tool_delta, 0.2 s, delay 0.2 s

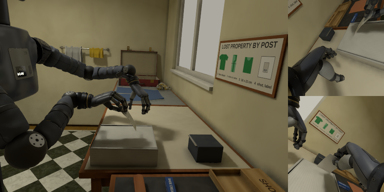R -75 247 770, 78 62 4, 62 -78 2, 0, tips 16 42 123, 21 53 125, 3 53 125, -12 53 120, -28 51 110. L -24 305 959, -12 99 -9, -80 -4 60, 78, tips 15 0 124, 21 -94 126, 4 -93 125, -12 -94 121, -27 -93 108. Base. Camera 442, 1 23 97, 100 -5 0

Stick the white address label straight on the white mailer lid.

R502498514499500500500t501511496i499490496m500495498l500500500 L507497501498499507501t500500500i500500500r500501501l500499499 B500500500
